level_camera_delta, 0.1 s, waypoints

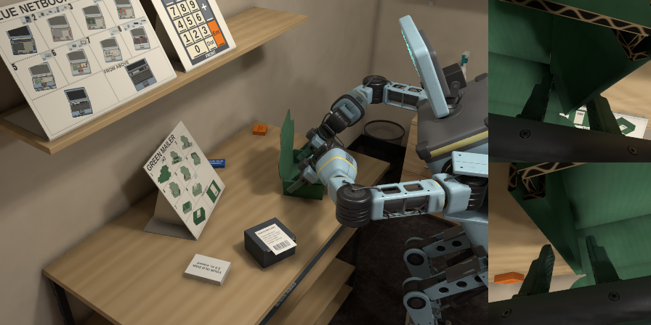R 199 1029 1605, -61 78 16, -25 0 -97, 40. L 147 1031 1399, -63 76 16, -25 -1 -97, 40. Base. Camera 1075, -1 55 83, 100 2 0

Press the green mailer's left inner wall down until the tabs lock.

R500498498500500502500 L500499499499500501499 B500500500
